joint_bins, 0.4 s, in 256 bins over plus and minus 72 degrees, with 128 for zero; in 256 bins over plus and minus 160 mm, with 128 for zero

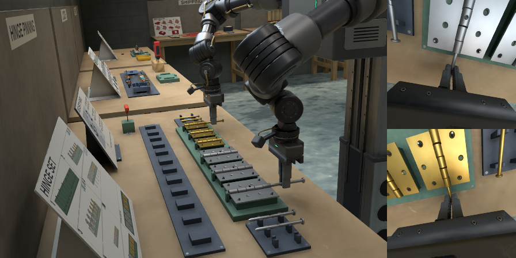R joints 76 60 -122 118 -53 -25 -42, 334 -389 35, 0 0 -100, 6 -100 0, 5. L joints 72 28 -125 131 -65 -39 12, 276 220 36, 0 0 -100, 6 -100 0, 7. Torso joints 924. Base. Camera 652 1134 514, -14 -94 -31, -98 17 -6

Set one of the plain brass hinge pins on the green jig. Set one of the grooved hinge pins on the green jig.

129 126 129 125 127 131 128 0 130 131 131 123 130 134 120 0 128 128 128 128
